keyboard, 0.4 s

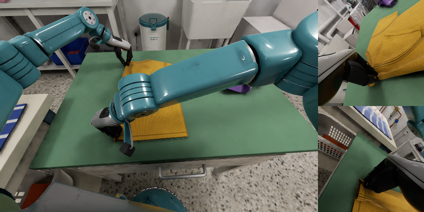R -143 369 158, 0 100 0, -97 0 25, 0, tips 15 38 125, 22 50 126, 6 52 127. L -163 370 532, 0 100 0, -90 0 -45, 0, tips 16 -38 126, 21 -49 125, 7 -47 125. Base. Head 12 54. Camera 1207, 0 81 58, 100 0 0

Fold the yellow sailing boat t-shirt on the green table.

R> d9 r26 w1 j1 L> d8 r27
